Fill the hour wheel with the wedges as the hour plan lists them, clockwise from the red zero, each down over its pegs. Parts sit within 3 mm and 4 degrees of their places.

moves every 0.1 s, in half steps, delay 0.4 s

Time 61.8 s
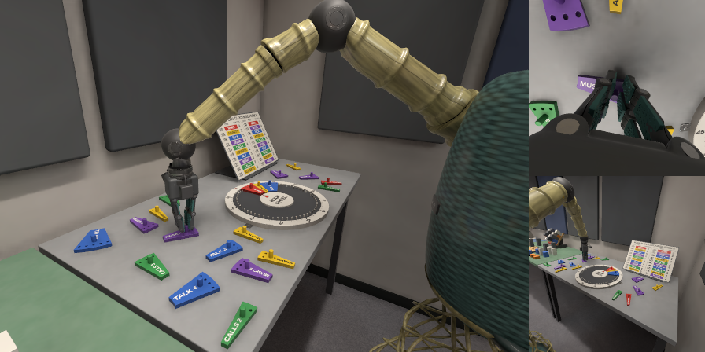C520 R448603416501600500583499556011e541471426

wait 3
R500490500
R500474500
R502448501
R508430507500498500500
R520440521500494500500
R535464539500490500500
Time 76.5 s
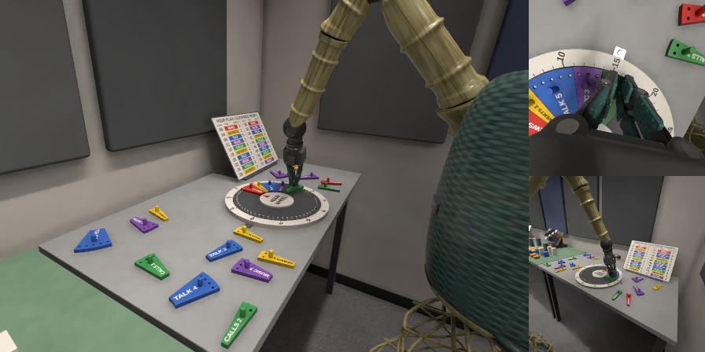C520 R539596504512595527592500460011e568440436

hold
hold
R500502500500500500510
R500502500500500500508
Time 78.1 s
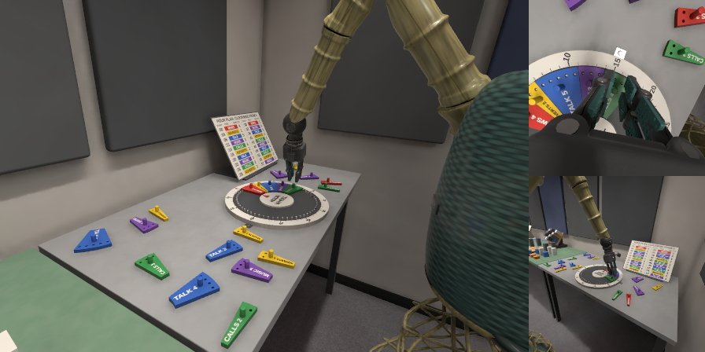C520 R538591502511596527592501460019e571437434

R442500397488488505500
R442500397488488505500
R442500397488488505500
R442500397489488503500
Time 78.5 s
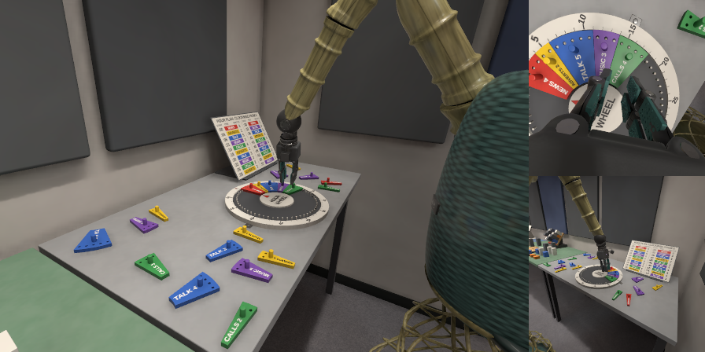C520 R529590486508597523594500466028e573434428

R441500396487488502500
R442500397487488502500e492506498
R442502397486488504500
R444508398486488504500
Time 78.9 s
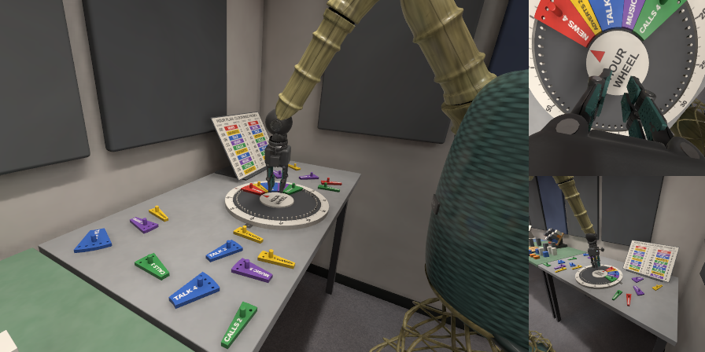C520 R516590463504599516597501474028e573434422

R446516406489490503500
R454524420490492501500e470526515
R469526442493494500500e475524531
R482518471495496501500
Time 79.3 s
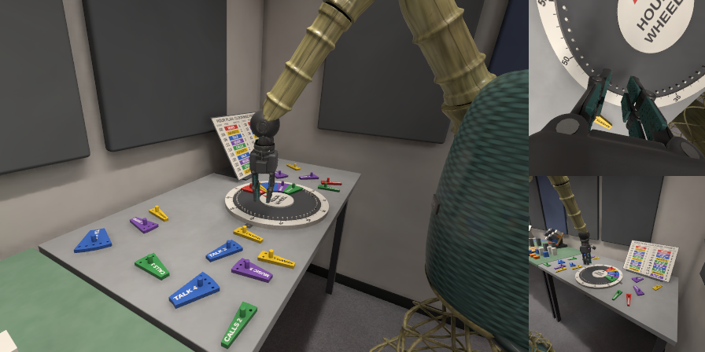C520 R504590441501600508599500483028e571435419

R492510486
hold
hold
hold
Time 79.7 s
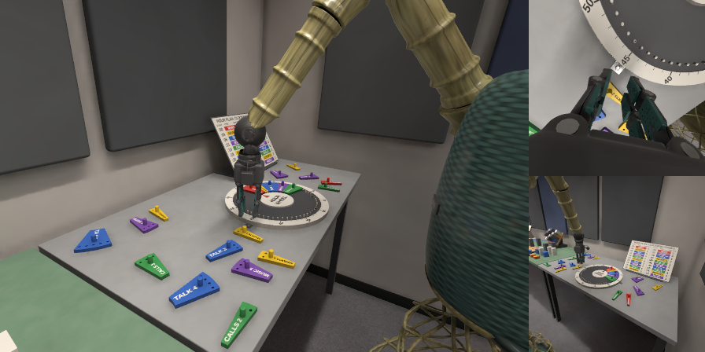C520 R494594423501600502599499490028e565440419

hold
hold
R499506495
R498514492
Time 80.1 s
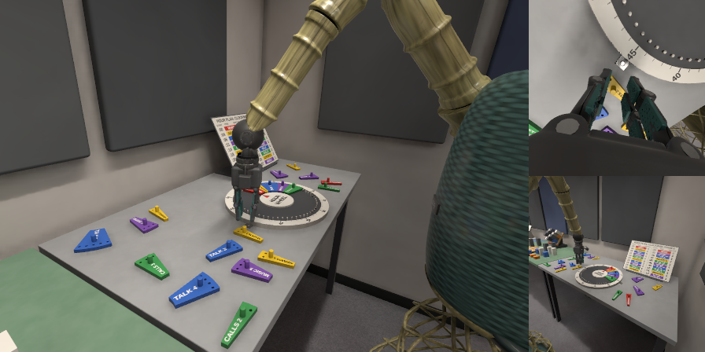C520 R493596421500600501600500491028e564441420

R499524490
R498530492
R499528495
R501520498
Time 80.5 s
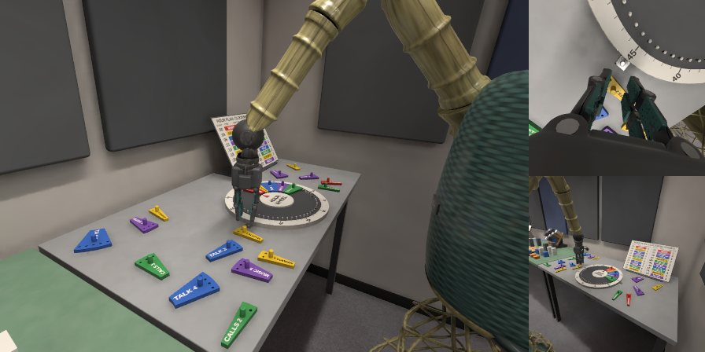C520 R493596421500600500600500491028e563442420

R502510501
R500504500
hold
R500500500500500500472
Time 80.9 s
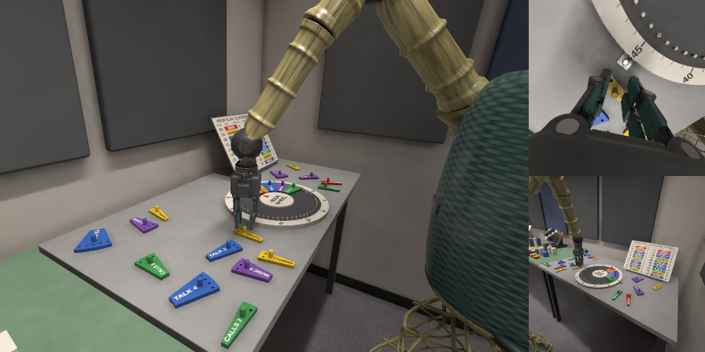C520 R492602420500600500600500491028e560445419

R500498500
hold
hold
hold
